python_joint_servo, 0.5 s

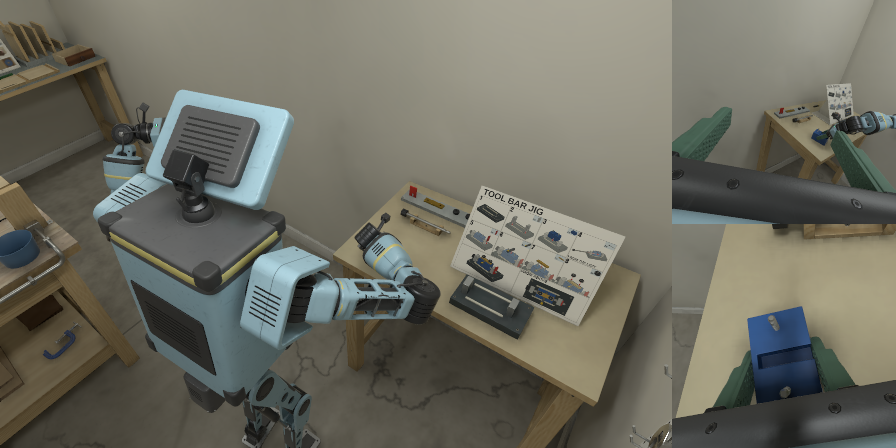R joints 65 43 -80 101 -150 58 60, 542 -199 34, 63 10 -77, 16 -99 1, 56. L joints 13 50 47 114 -66 78 -29, 363 434 423, 68 -72 -9, -73 -69 -1, 110. Torso joints 518. Base. Camera -399 -657 1125, 60 41 -69, 53 -85 -5
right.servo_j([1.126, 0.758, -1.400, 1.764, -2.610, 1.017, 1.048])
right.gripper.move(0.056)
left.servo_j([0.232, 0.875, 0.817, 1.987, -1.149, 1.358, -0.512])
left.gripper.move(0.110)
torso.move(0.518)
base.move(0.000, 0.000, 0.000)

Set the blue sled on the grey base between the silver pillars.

right.servo_j([1.173, 0.838, -1.364, 1.847, -2.564, 1.123, 1.118])
right.gripper.move(0.046)
left.servo_j([0.232, 0.875, 0.818, 1.988, -1.149, 1.358, -0.512])
